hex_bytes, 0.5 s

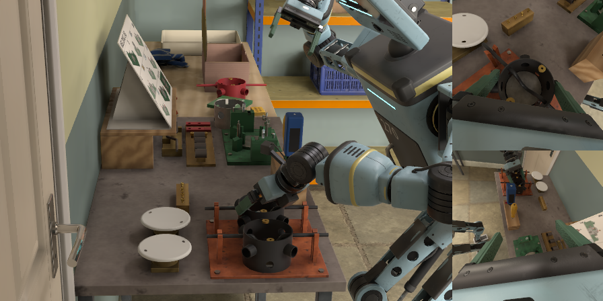R 192 460 2009, -31 64 -70, -92 -40 4, 110. L 95 729 1530, -42 72 55, 80 1 60, 110. Camera 1630, 1 37 93, 100 -2 0

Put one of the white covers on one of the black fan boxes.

8008008008008008000008FF75D6AF87679F775000
